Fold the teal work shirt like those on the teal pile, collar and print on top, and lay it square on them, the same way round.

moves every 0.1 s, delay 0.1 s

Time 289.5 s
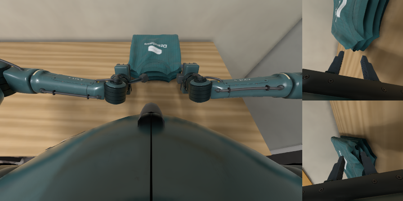C557 R534592353500547588500588453041e607550294 L470592352500547588500588453043e396551301 E500557

R505486489498500500500 L494486490498500500500
R505486490497500500500 L494487491496500501500
R506486491496500500500 L494486492496500501500
R506486491496500500500 L495485493497500500500
R506486492497500500500 L495486494497499500500
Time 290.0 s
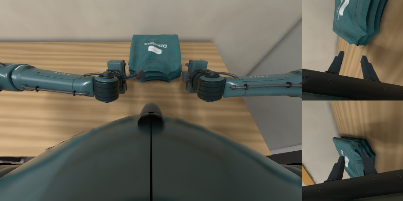C557 R537585348500551586500586449041e610546292 L467585347500551586499586449043e393547300 E500557

R504488494497500500500 L495488495497499500500e495488499
R504491496 L497491497498500500500
R502493498499500500500 L498493498
R501496499 L499496499499500500500
hold
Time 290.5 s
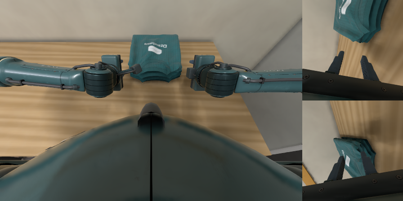C557 R538580346499554584500584446041e613542290 L465580345499554584500584446043e391543299 E500557

hold
hold
R501499499500500500505 L504498507498500500497
R502497497500500500512 L509496515497500500500
R504495496 L514493523495500500500
R504495495500501500509 L517492528494500500492
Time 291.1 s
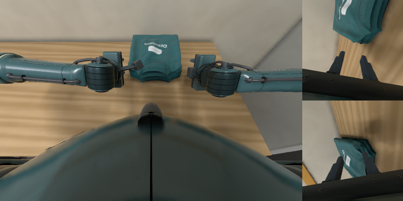C557 R539579345500554584500584446053e614542289 L468579349499557582500582443040e394541302 E500557

R504494494 L518493530493500499500
R504494494500500499507 L518494531493500499496
R504494494 L518495531493501500500
R504494495500500500507 L518497531493501500496
R504494495e504493496 L517499531493500500500e522493511
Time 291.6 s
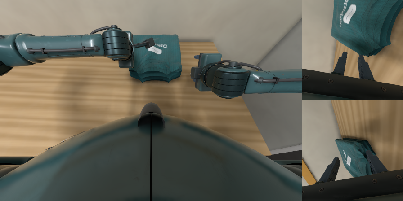C557 R541576342500554584501584446067e615540287 L476576364500566575500575434028e402538307 E500557

R503494495500500500508 L517500531493500500497e526493512
L518501532492500500500
L517503531492500499500
L511502520
R500500500 L504501507
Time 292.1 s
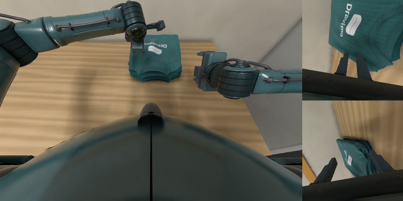C557 R542574340500554584500584446083e616538286 L486577381500577564501564423021e418536314 E500557

hold
L500500499500500500500
hold
L500501500500500500493
L500502502
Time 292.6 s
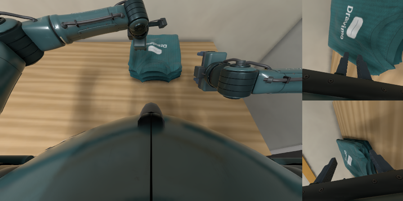C557 R542574340500554584500584446083e616538286 L486577382500577564500564423021e418536314 E500557

L501503503499500500500
L502504504
L502504504
L501505504499500501500
L501505504
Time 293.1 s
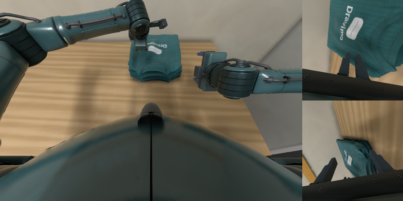C557 R542574340500554584500584446083e616538286 L487578383500578563500563422014e419537314 E500557

L502505503499500500500
L502504504
L502504504499500500500
L502504504
L502504504499500500500
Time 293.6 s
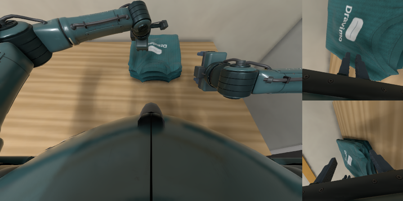C557 R542574340500554584500584446083e616538286 L488581385500579561500561421014e422538315 E500557

L502504504
L502504504499500500500
L501504503
L501504503499500500500
L502504504
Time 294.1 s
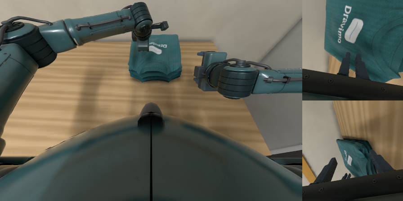C557 R542574340500554584500584446083e616538286 L489583387500580560500560420014e424539315 E500557

L502504504499500500500
L502504504
L502504504499500500500
L502505504
L502505503499500500500
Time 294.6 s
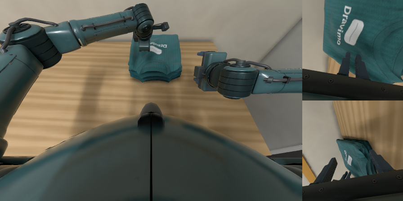C557 R542574340500554584500584446083e616538286 L490585389500581559500559419014e426539316 E500557

L502504503
L502503504499500500500
L501504504
L501504504499500500500
L502504504
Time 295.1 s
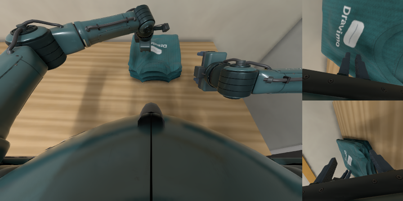C557 R542574340500554584500584446083e616538286 L490587391500582557500557418014e429541316 E500557

L502504504499500500500
L502504504
L501504504499500500500
L502504504
L502504504499500500500
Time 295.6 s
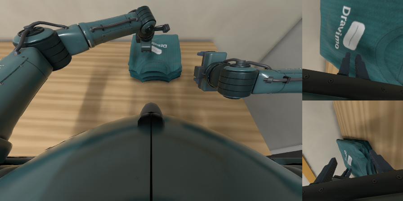C557 R542574340500554584500584446083e616538286 L491590393500583556500556417014e432541316 E500557

L502504503
L502504503499500500500
L502504504
L502504504499500500500
L502505504
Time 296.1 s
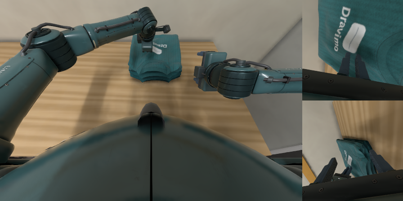C557 R542574340500554584500584446083e616538286 L492592395500584554500554416014e435542316 E500557

L501504504
L501504504499500500500
L502504504
L502504504499500500500
L502504504
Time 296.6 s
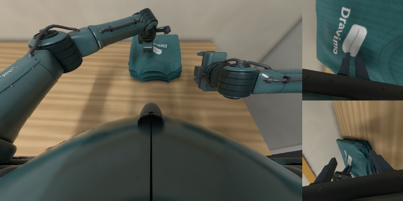C557 R542574340500554584500584446083e616538286 L493594397500585553500553415014e438543316 E500557

L502504504499500500500
L502504503
L502504504
L502504504499500500500
L502504504
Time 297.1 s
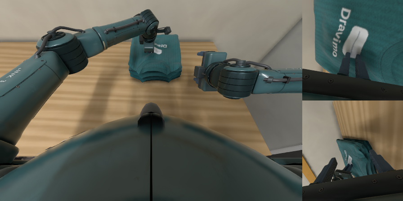C557 R542574340500554584500584446083e616538286 L494596399500585552500552415014e442544316 E500557

L501504504
L502504504499500500500
L502504504
L502504504
L502505504499500500500
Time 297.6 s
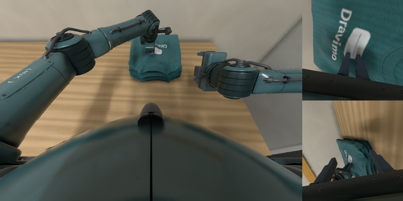C557 R542574340500554584500584446083e616538286 L495599401500587550500550413014e448545316 E500557

L502504504
L502504504
L502504504
L502504505499500500500
L502504505
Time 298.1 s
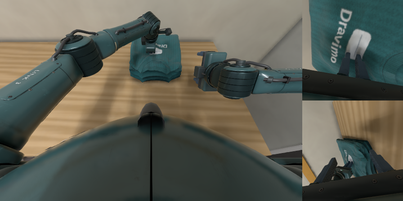C557 R542574340500554584500584446083e616538286 L496601403500587549500549413014e452545315 E500557

L502504504499500500500
L501504503
hold
hold
L500501501
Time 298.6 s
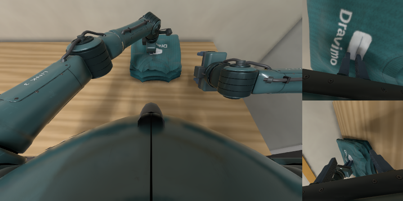C557 R542574340500554584500584446083e616538286 L497602404500588548500548412014e459545314 E500557

hold
hold
hold
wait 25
L499499498
L497498495
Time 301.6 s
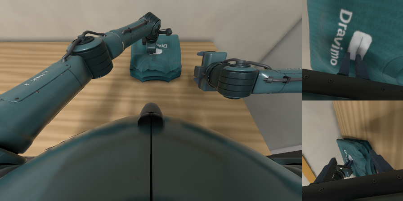C557 R542574340500554584500584446083e616538286 L497602404500588548500548412014e459545314 E500557

L495497494
L495497493
L497496494
L497495494
L497495494
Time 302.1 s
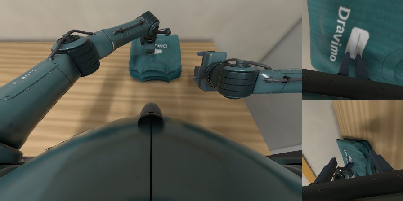C557 R542574340500554584500584446083e616538286 L495600401500588548500548412014e450546315 E500557

L497495494501500500500
L497495495e488495502
L497494495
L498494495
L498494494
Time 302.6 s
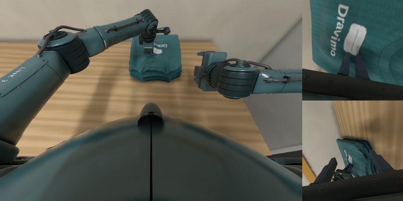C557 R542574340500554584500584446083e616538286 L493597399500587549500549413014e443544316 E500557

L498493495
L498492495501500500504
L497489493502500500500
L495484489503500500506
L492478484505500500500
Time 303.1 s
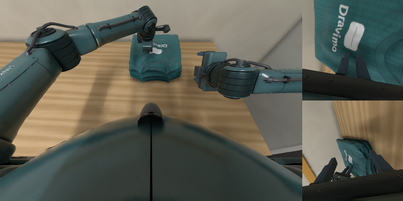C557 R542574340500554584500584446083e616538286 L492591395500586552500552414024e435541316 E500557

L491473479506500500507
L489473476507500500500
L488476475507500500511
L487482475507500500500e472492494
L486486474507500500519e473492493
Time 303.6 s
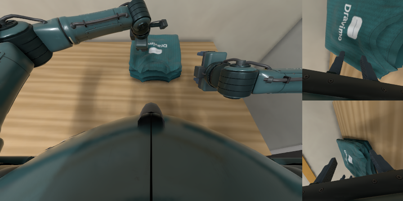C557 R542574340500554584500584446083e616538286 L487579384500579561500561421042e422538315 E500557

L485490473507500500500
L484492473507500500525
L484492472508500500500
L483493471508500500525
L481494470508500500500
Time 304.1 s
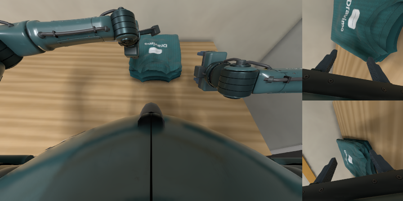C557 R542574340500554584500584446083e616538286 L479574370500569572500572431080e408535310 E500557

L480495470507500500520
L482496472507500500500
L485498476506500500509
L488499481504500500500
L491499487503500500500
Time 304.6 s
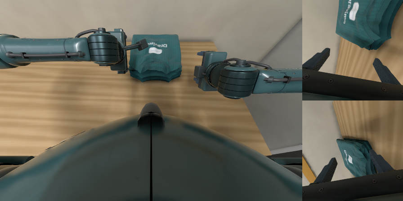C557 R542574340500554584500584446083e616538286 L469571356500560580500580440110e395537303 E500557

L495500493e497496497
Le498496499
L500500500
hold
hold
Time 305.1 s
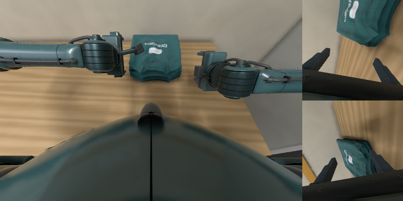C557 R542574340500554584500584446083e616538286 L468571353500558582500582442110e393536301 E500557

hold
hold
hold
hold
hold
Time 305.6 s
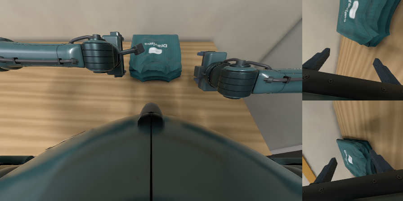C557 R542574340500554584500584446083e616538286 L468571353500558581500581442110e393536301 E500557

hold
hold
hold
hold
hold
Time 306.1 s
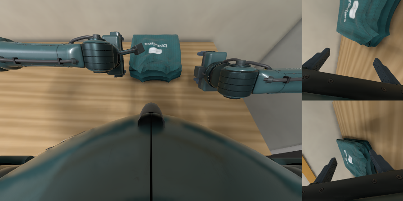C557 R542574340500554584500584446083e616538286 L468571353500558581500581442110e393536301 E500557

done
